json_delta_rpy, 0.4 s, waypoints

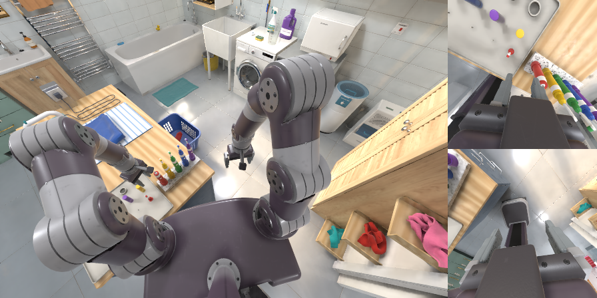R 319 -145 271, 0 0 -100, 0 -100 0, 94. L 359 302 196, -1 0 -100, 85 -53 -1, 42. Base. Camera 11 -14 892, 53 -11 -84, -21 -98 0

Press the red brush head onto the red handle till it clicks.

{"right": {"position": {"x": -0.2, "y": 0.5, "z": -0.2}}, "left": {"position": {"x": -35.9, "y": 41.5, "z": -97.2}, "rotation": {"roll": 0.5, "pitch": 0.0, "yaw": 0.0}}, "base": {"forward": 0.0, "left": 0.2, "turn_left": 0.0}}
